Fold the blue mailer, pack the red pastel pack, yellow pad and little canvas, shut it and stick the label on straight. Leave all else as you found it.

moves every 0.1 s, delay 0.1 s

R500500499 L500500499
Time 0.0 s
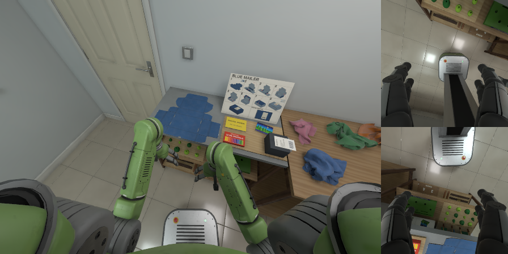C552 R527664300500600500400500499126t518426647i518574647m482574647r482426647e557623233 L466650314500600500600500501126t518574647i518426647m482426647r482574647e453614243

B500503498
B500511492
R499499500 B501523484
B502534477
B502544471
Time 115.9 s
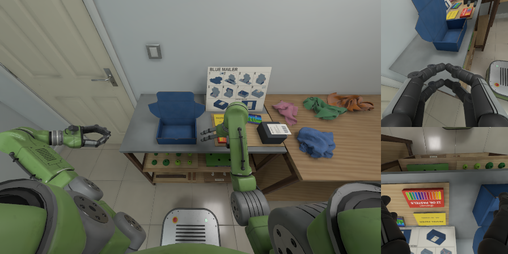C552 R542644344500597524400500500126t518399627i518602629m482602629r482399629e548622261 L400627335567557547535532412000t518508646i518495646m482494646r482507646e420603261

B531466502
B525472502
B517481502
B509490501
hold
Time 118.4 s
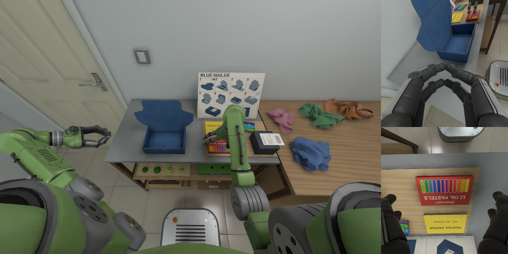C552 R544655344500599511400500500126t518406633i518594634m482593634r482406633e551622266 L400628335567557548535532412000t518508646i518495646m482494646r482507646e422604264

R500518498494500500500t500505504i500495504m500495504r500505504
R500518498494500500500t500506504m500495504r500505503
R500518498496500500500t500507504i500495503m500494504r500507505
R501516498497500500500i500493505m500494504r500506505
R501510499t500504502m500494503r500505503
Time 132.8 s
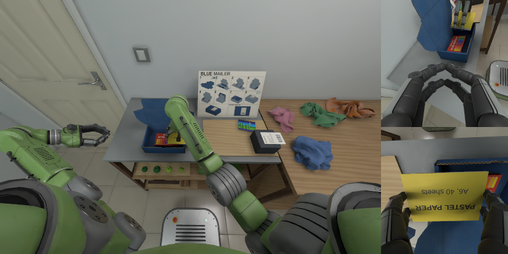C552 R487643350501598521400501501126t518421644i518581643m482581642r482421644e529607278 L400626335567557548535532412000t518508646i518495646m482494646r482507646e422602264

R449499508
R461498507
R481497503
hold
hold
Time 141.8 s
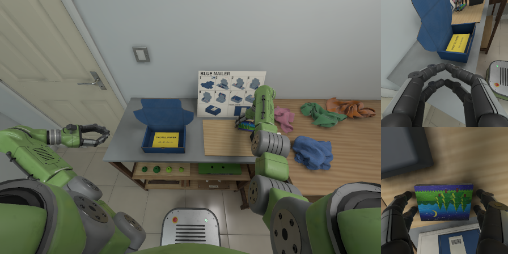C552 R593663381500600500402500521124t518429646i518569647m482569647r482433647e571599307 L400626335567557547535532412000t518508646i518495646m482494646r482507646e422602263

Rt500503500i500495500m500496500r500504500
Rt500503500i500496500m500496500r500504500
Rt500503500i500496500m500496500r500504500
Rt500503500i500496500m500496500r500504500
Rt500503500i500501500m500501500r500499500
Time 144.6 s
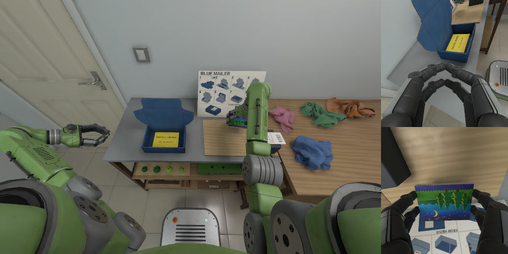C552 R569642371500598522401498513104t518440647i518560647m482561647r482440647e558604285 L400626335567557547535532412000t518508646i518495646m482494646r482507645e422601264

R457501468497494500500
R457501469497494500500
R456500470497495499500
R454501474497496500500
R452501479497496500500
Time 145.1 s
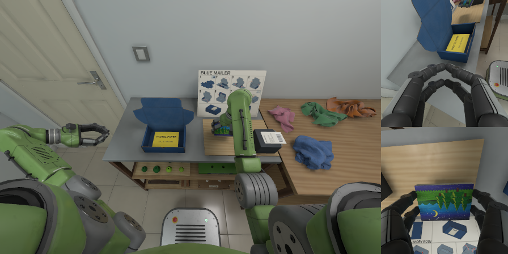C552 R545641355500598519400500503104t518440647i518560647m482561647r482440647e550607271 L400624335567557547535532412000t518508646i518495646m482494646r482507645e422600264

R450501489 Lr500496499
R448501497
R447501500
R448500501
R448499500
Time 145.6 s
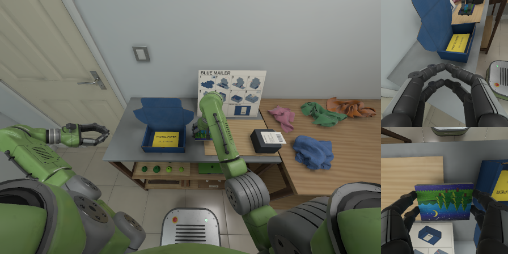C552 R518642350501599516400501500104t518440647i518560647m482561647r482440647e543605271 L400625335567557547535532412000t518508646i518495646m482494646r482507646e422600264

R448499500
R448500500
R448499501
R448499502
R448499504
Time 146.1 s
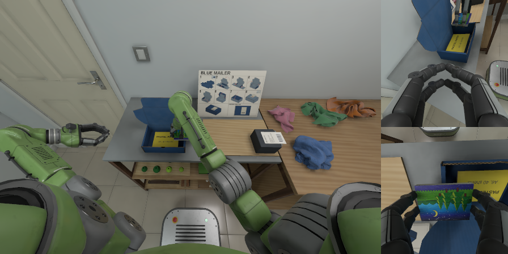C552 R490642350501599516400501500104t518440647i518560647m482561647r482440647e530601278 L400624335567557548535532412000t518508646i518495646m482494646r482507646e422600264

R449499506
R453499508
R470499506
hold
hold
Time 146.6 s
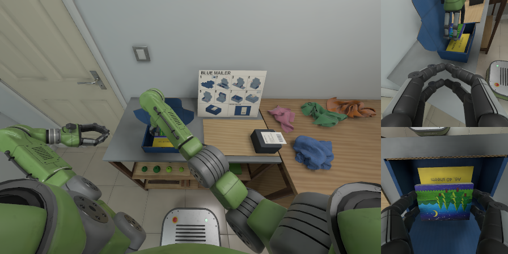C552 R466642353501599515400501500104t518440647i518560647m482561647r482440647e516594286 L400625335567557548536532412000t518508646i518495646m482494646r482507646e423600263

hold
hold
Li500503498
hold
R501500500
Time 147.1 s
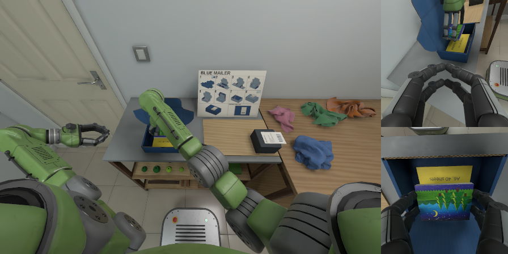C552 R465642353500599516400500500104t518440647i518560647m482561647r482440647e515595286 L400624335567557547535532412000t518508646i518495646m482494646r482507646e422600264

hold
hold
hold
Li500504499
R501505499498500500500
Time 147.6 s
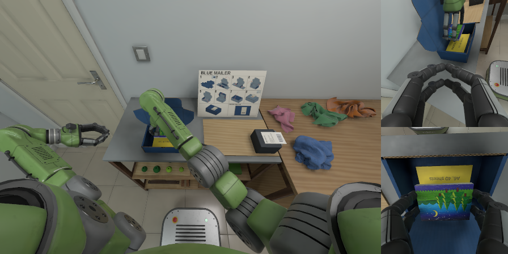C552 R465642354500599516400500500104t518440647i518560647m482561647r482440647e516595286 L400624335567557547535532412000t518508646i518495646m482494646r482507646e423600264

R500515499494500500500
R501520500492500500500
R501520500492500500500
R501517499494500501500
R501515499496500501500
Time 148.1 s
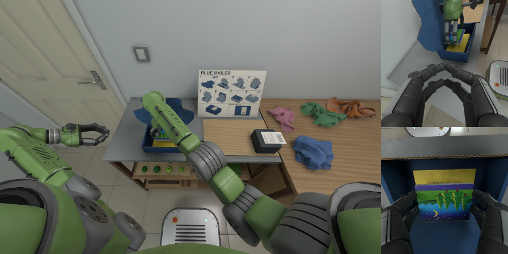C552 R465650353501600506400501500104t518440647i518560647m482561647r482440647e514594290 L400625335567557548535532412000t518508646i518495646m482494646r482507646e423600264

R501513498
R501512499498500500500 Lr500497498
R501509499
hold
Lr500497499
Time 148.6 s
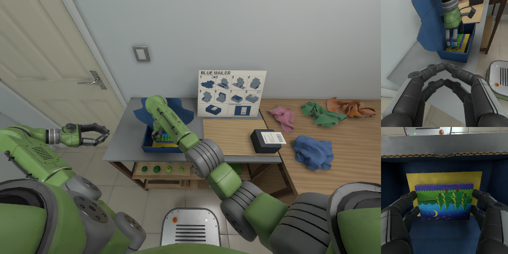C552 R465657353500600500400500500104t518440647i518560647m482561647r482440647e513595293 L400624335567557548535532412000t518508646i518495646m482494646r482507645e423600264

hold
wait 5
Rt500508501i500488501m500489501r500513501
Rt500501500i500500501m500500501r500500501
Rt500499500i500501500m500501500r500499500
Rt500498500i500501500m500501500r500498500
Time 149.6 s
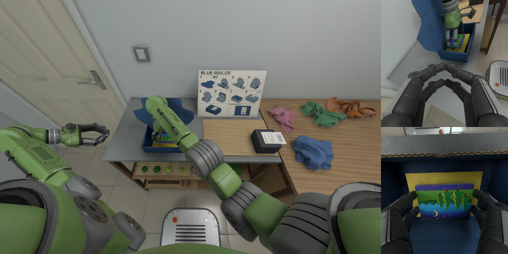C552 R465657353500600500400500500107t518439647i518562647m482563647r482439647e514596293 L400624335567557547535532412000t518508646i518495646m482494646r482507646e423600263

Rt500498500i500501500m500501500r500498500
Rt500497500i500502500m500502500r500497500
Rt500494500i500506500m500506500r500494500 Lr500496498
Ri500505500m500505500
Lr500496499
Rr500499500
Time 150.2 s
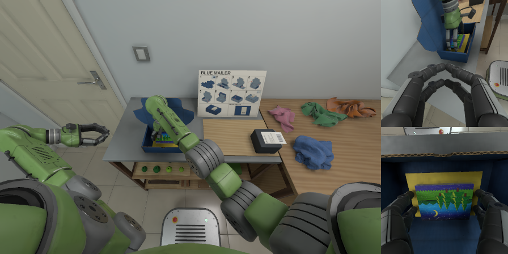C552 R465657353500600500400500500122t518432647i518569647m482569647r482432647e514596293 L400625335567557547535532412000t518508646i518495646m482494646r482507646e423600264

hold
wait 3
R501491498501500500500
R501478498504500500500e501503495 Le499499501
R501469498508500500500
R502467497511500500500
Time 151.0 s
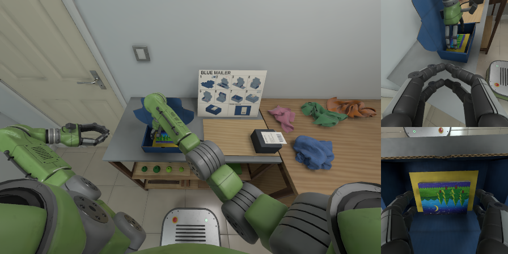C552 R465653353500600503400500500122t518431647i518569647m482569647r482431647e514595291 L400624335567557547535532412000t518508646i518495646m482494646r482507646e423600263

R501473497509500500500
R501487498
hold
R501500500500500500500
hold
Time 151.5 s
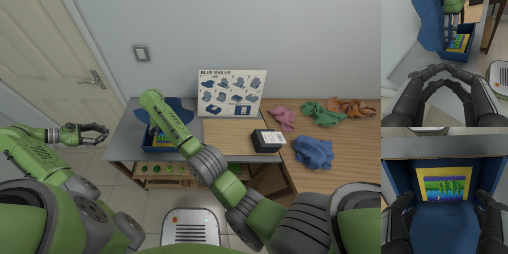C552 R465642353500599514400500500122t518431647i518569647m482569647r482431647e515595287 L400624335567557548535532412000t518508646i518495646m482494646r482507646e423599264

hold
B498503500
B492511500
B483522499
B474533499
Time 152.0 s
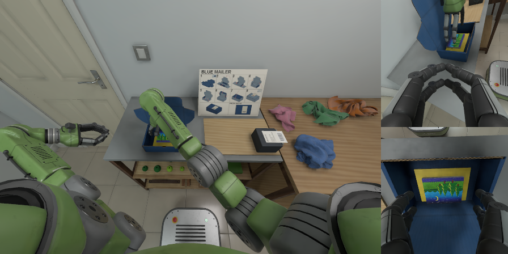C552 R464642352499599514400499500122t518431647i518569647m482569647r482431647e514595286 L399624334567558547535532412000t518508646i518495646m482494646r482507646e422599263

B467541500
B463546500
B463548499
B464546499
B468540499
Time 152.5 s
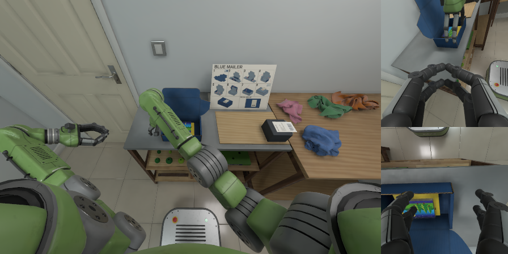C552 R465642353500599515400500500122t518431647i518569647m482569647r482431647e518596290 L400624335567557548536532412000t518508646i518495646m482494646r482507646e426599266

B475532499
B484522500
B492510500
hold
hold
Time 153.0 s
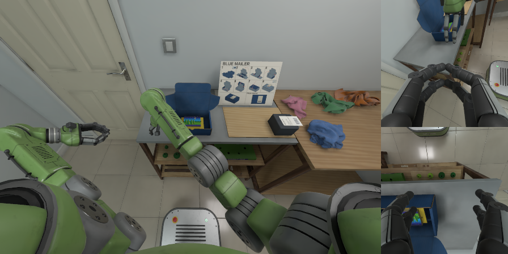C552 R467642354500599515400500500122t518431647i518569647m482569647r482431647e517596288 L402624336567557548536532412000t518508646i518495646m482494646r482507646e425599265

hold
hold
hold
hold
hold
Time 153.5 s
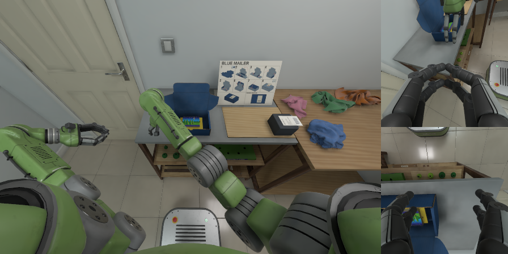C552 R465642353500599514400500500122t518431647i518569647m482569647r482431647e515595287 L400624335567557547535532412000t518508646i518495646m482494646r482507646e423599264

hold
R524493504504504504500t500502500i500499500m500499500r500501500 L518491513499501500500m500503498r500497498
R545487507507508508500t500507500i500493500m500494500r500507500 L533483526498502501500t500503500i500498500m500498500r500502500
R555484508508509509500t500512500i500488500m500489500r500511500 L541479531498502501500t500513501i500486501m500485501r500515501
R555484508509510509500i500489500m500489500r500511500 L541479531498502501500t500520501i500476501m500475501r500524501
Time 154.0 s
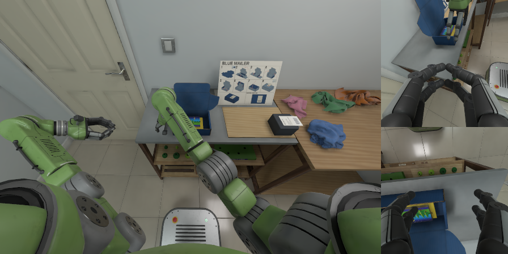C552 R477639356494597521401492507112t518437647i518564647m482565647r482436647e523599283 L409620342568559545533530411000t518510646i518494646m482492646r482508646e425599266

R553485509509510508500t500507500i500489500m500490500r500511500 L539480531499502500500t500519500i500477500m500477500r500522500
R552485509508510508500t500504500i500489500m500489500r500511500 L538480532499502500500m500486500
R550484509506511510500t500504500i500489500m500489500r500511500 L538480532498502500500t500504500m500495500r500505500
R546484508504511511500t500506500i500489500m500489500r500511500 L539480532498501500500i500498500
R539484506500511512500t500507500i500489500m500489500r500511500 L540480532499501501500
